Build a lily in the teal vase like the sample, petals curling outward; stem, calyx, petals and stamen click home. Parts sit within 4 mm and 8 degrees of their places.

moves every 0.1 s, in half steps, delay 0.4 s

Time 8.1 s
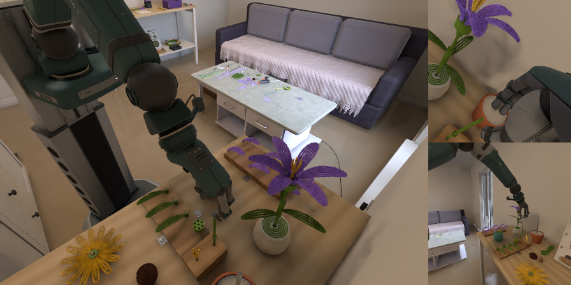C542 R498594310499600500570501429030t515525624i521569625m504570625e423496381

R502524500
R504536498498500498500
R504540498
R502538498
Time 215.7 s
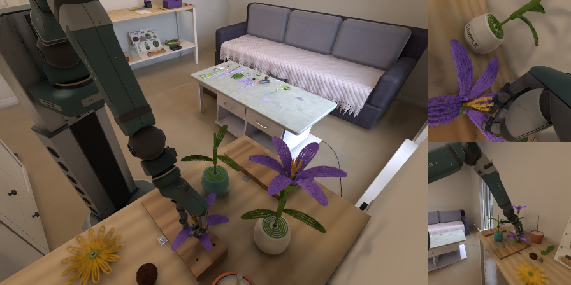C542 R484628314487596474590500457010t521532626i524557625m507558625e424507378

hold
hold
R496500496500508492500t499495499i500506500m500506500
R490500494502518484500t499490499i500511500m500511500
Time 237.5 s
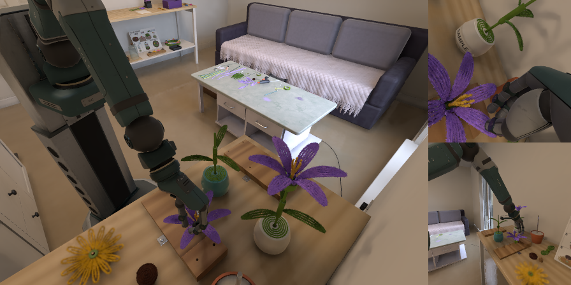C542 R484622313488596474590500457006t515537624i524558625m506558625e423505379

hold
hold
hold
hold
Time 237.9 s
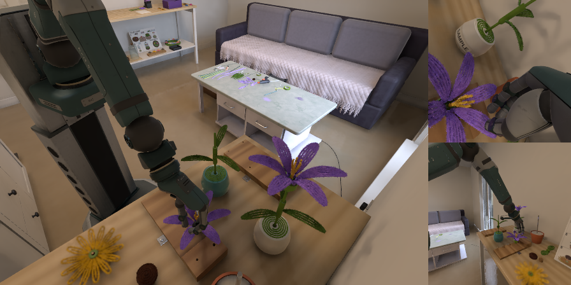C542 R484622313488596474590500457006t515537624i524558625m506558625e423505379

R496500496500508494500t500491500i500508500m500508500
R492500492502516486500t500489500i500510500m500511500
R486500486504530474500m500509500
R480500482506540462500
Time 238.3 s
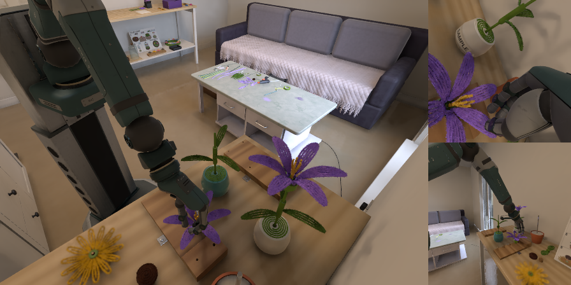C542 R484622313488596474590500457006t515537624i524558625m506558625e423505379

R476500478506546454500
R472500476508546450500
R474504478508544450500
R476508480506538454500
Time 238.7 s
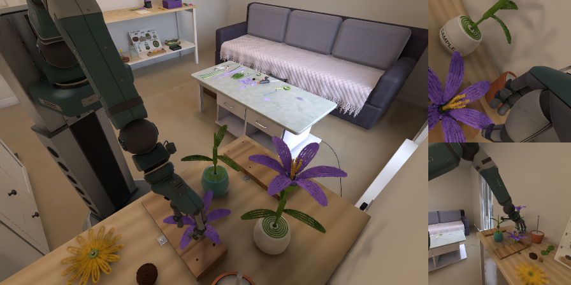C542 R482622311500598478579486440026t515526624i524567625m506568625e421505377

R484522486504524468500
R492534494
R498526498500502496500
R502510498
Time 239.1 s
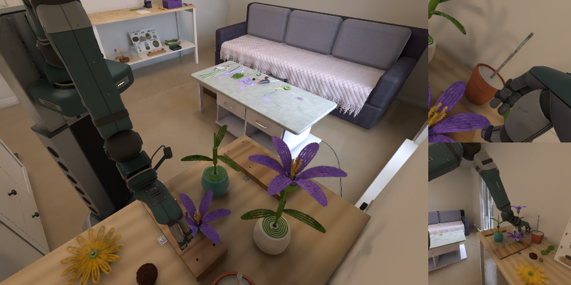C542 R478623306527594479549468419027t515526624i524568625m506568625e419507374

R508500494
R518500490500498502500
R526500488500496502500
R528500488
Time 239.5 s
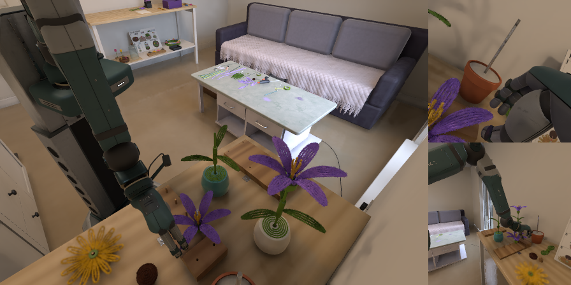C542 R478627305533592479542466416027t515526624i524568625m506568625e421511371

R524500490
R522498492500498498500
R514500496
R504498500
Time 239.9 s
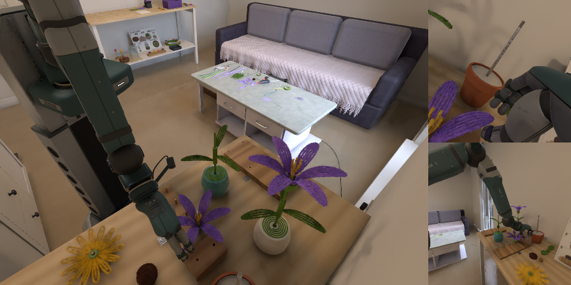C542 R482627303532592479544466417027t515526624i524568625m506568625e422513370

R492492500500500500500
R484484502500502500500
R484478502
R490474500
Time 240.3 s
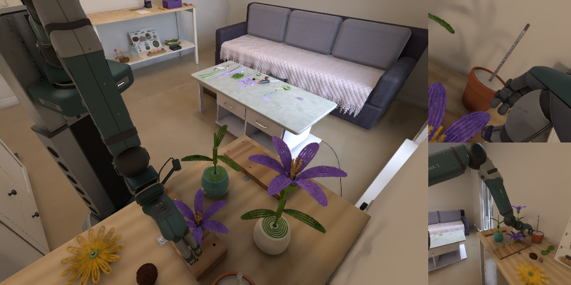C542 R485627302533592480545466417027t515526624i524568625m506568625e423514370

R494482500
hold
R500500498500500500500
R500500498
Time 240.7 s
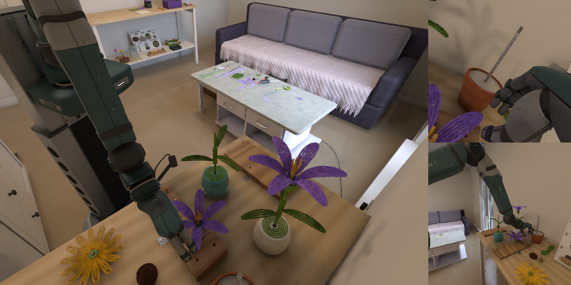C542 R483623302533592479544466417027t515526624i524568625m506568625e421510372

hold
hold
R500496500
R500486500e500486500
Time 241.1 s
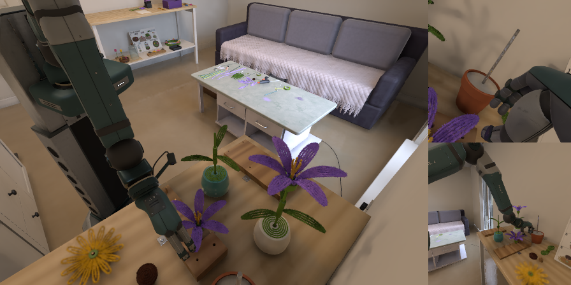C542 R482622302532592479544466417027t515526624i524568625m506568625e421510372

R500470500e500470500
R500456500e500456500
R500446500e498450504
R500448500e498450504
R500454502e500456502
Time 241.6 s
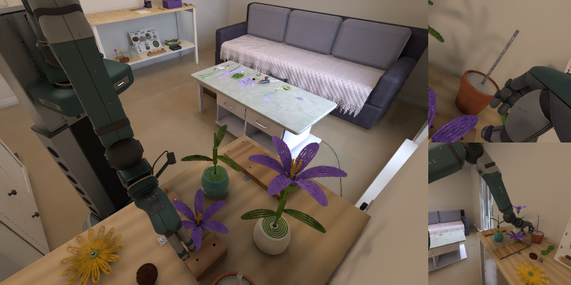C542 R482619302532592479544466417027t515526624i524568625m506568625e421507372

R500460500e500458500
R500458500e500458500
R500458500e500458500
R500460500e500458500
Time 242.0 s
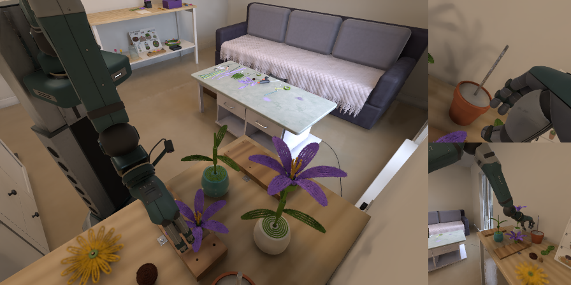C542 R482609302533592479544466417027t515526624i524568625m506568625e420497373

R500460500e500460500
R500464500e502462498
R500474500e504470494
hold
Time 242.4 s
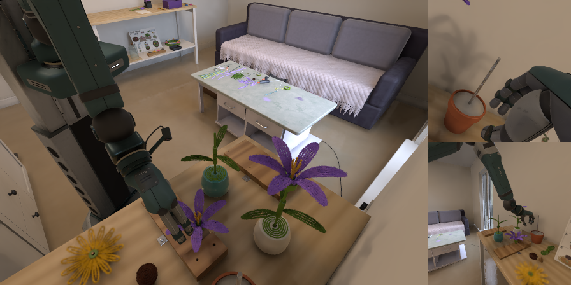C542 R482601302533592479544466417027t515526624i524568625m506568625e420488373

R500500500
hold
hold
hold
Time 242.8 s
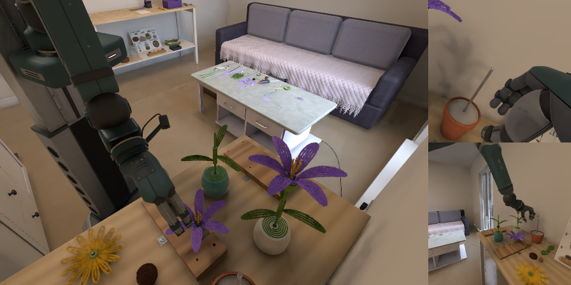C542 R482595302532592479544466417027t515526624i524568625m506568625e421482372

R504510508502496504500t500501500m500499500
R508524520504494510500
R512542532508488518500
R514552542512484524500
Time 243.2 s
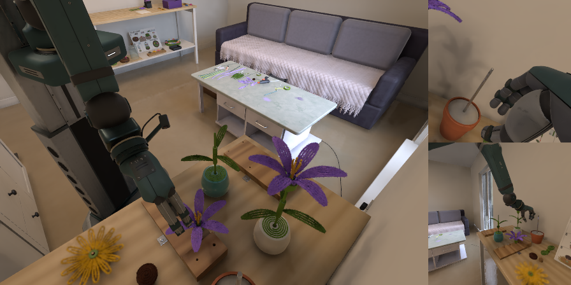C542 R482595302532592479544466417027t515526624i524568625m506568625e421482372

R516560548512482526500
R518560548512482524500
R518560548512482524500
R518558546512482524500
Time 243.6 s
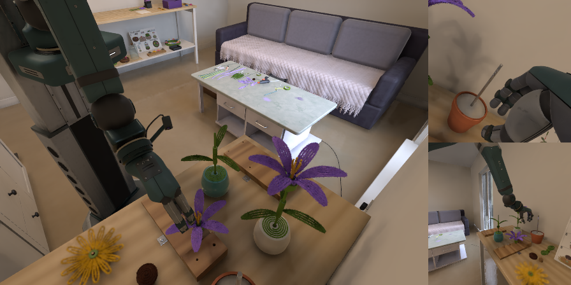C542 R484601307525596485551473419026t515527624i524568625m506567625e424485372

R514548538510484520500
R512534528508488514500
R506516516504494508500
hold
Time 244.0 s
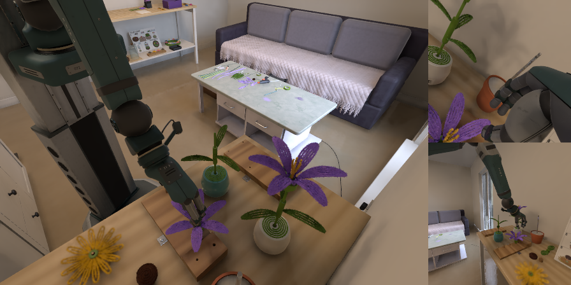C542 R486614317509599495565490425026t515527624i524568625m506567625e429490373

hold
R500500500
R502502500
R502510500
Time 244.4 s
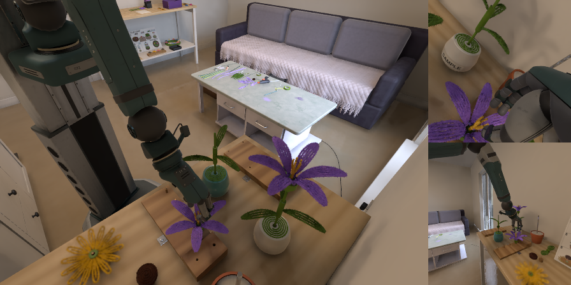C542 R488620322500600500571500429026t515527624i524568625m506567625e432493373

R500518500
R500524500500500500500
R502528500
R502528500
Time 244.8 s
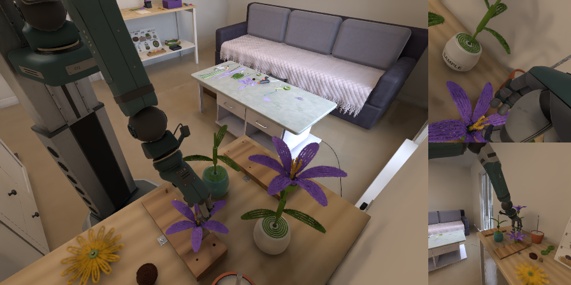C542 R488621322500600500571500429026t515527624i524568625m506567625e432494373

R500522500
R500514500
R500504500
hold
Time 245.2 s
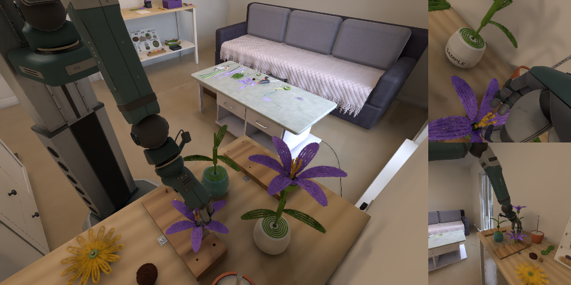C542 R488626322500600500571500429026t515527624i524568625m506567625e433498372

hold
Rt500505500i500496500m500495500
hold
Rt500505500i500496500m500495500
Rt500505500i500496500m500495500
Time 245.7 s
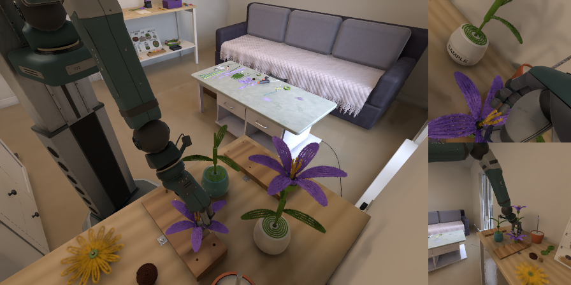C542 R488628322500600500571500429026t515527624i524568625m506567625e434499371

Rt500505500i500496500m500495500
Rt500505500i500496500m500495500
Rt500499499i499496500m500500499
Rt500502499i499499500m500498499
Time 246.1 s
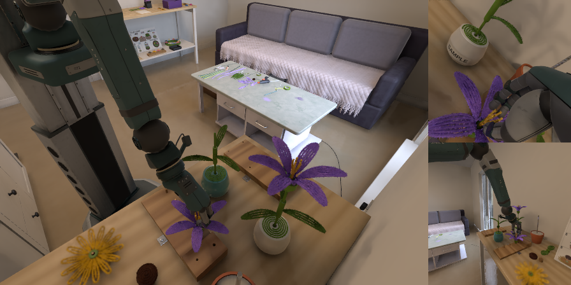C542 R488628322500600500571500429015t515532625i524563625m506561625e434499371

Rt500507498m500496498
Rt501512497i500498499m500495498
Rt501510498m500496499
Rt500508498i499496499m500495499
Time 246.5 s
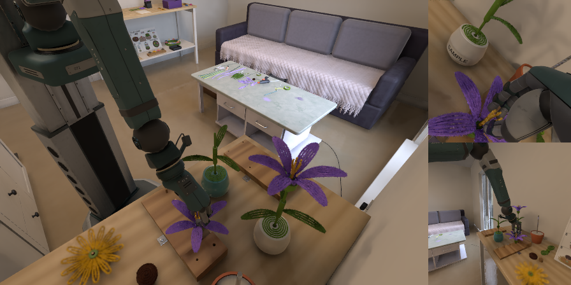C542 R488628322500600500571500429012t515533625i524560625m506559625e434499371

hold
Rm499495498
Rt500508498
hold
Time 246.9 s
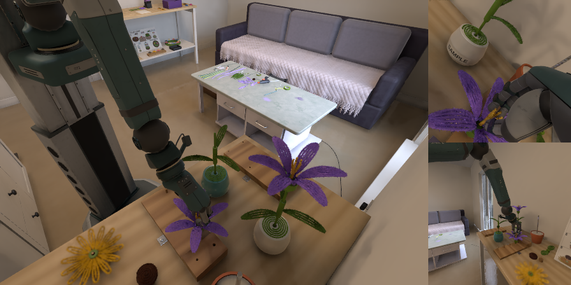C542 R488628322500600500571500429009t516536624i524560625m507559626e434499371

hold
R500490500
R500478500
R498464500
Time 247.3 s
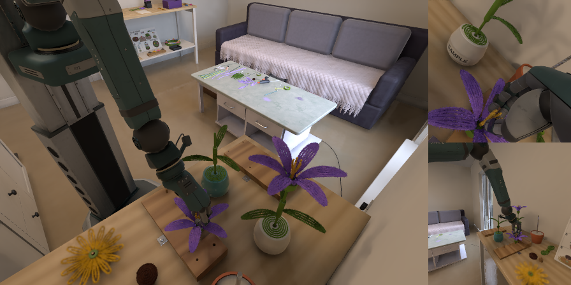C542 R488628322500600500571500429008t516536624i523559625m506558625e434499371

R494454502
R490430508
R488408516
R496392534500496500500t499508497
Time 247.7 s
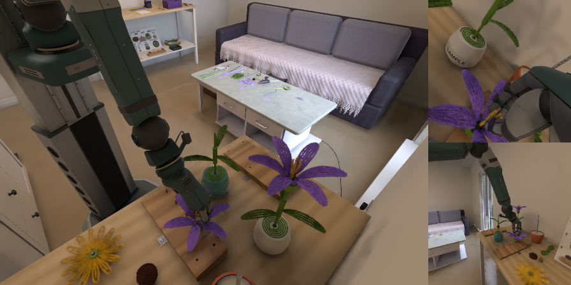C542 R488624322500600500571500429007t516536624i523559625m506558625e433496372

R506386550500492500500t499509497i500496498m500495498
R515388564502490502500
R521392570502488502500i500495498
R525396572500486500500m500494498
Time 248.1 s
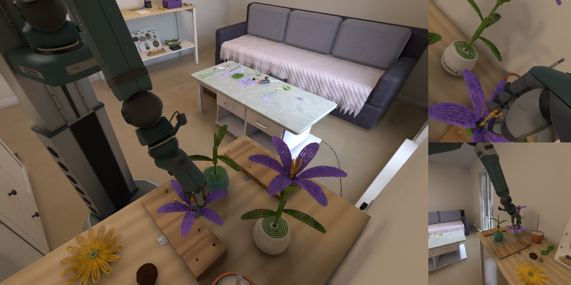C542 R486606326501600500571499430007t516537624i523559625m506558625e427482378

R527402574500484500500
R533412578502484502500
R537424580502484502500
R541438578502484500500
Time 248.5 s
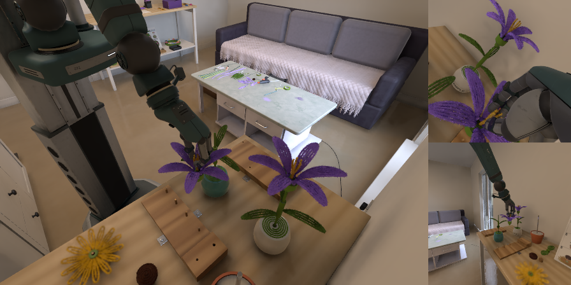C542 R490584339500600500577499436006t516537624i524558624m506558625e420466392

R537454570500484500500
R526486546500488500500
R514516522
R506522506t498509497i499497499
